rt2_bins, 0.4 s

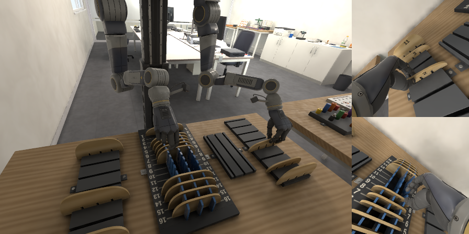R 488 -75 109, 7 3 -100, 100 -1 7, 16, tips 15 31 124, 24 61 126, 6 62 125, -10 41 61, -21 39 56. L 527 398 46, 7 0 -100, -100 3 -7, 1, tips 15 -38 124, 24 -54 126, 6 -54 125, -10 -40 64, -21 -40 58. Base. Camera 877 -217 517, -76 30 -58, 33 94 6

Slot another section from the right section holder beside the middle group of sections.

0 145 89 133 126 129 128 216 128 129 128 128 128 128 128 128 128 128 128 130 128 128 129 128 102 178 128 128 128 255 128 128 128 128 129 128 128 128 128 128 128 125 128 128 125 128 128 128
